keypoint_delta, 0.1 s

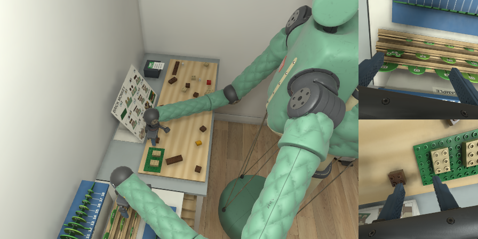R -151 1257 902, 0 100 0, -15 0 -99, 48. L -213 1083 458, 0 100 0, -23 0 -97, 110. Base. Camera 2112, -1 77 64, 100 1 0

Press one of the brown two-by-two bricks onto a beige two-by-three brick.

R500514544500501501500501501 L500500499500501501500501501 B500500500
